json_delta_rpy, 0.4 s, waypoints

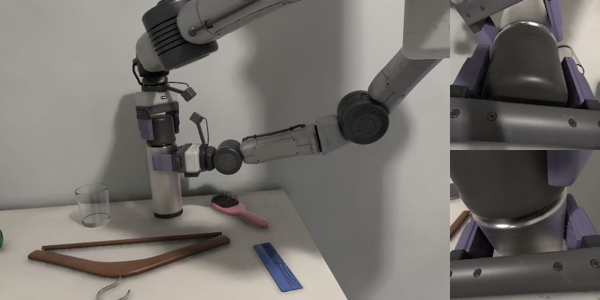R 683 78 155, 84 54 0, 54 -84 0, 73. L 682 77 225, 0 0 -100, 1 100 0, 73. Camera -80 694 408, 64 -73 -24, -76 -65 -6

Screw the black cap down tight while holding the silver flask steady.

{"right": {"position": {"x": -0.1, "y": 0.4, "z": 0.0}, "rotation": {"roll": -0.1, "pitch": 0.0, "yaw": 0.9}, "grip": 0.65}, "left": {"position": {"x": -1.2, "y": 0.2, "z": -3.0}, "rotation": {"roll": -0.1, "pitch": 0.0, "yaw": -10.9}, "grip": 0.63}}
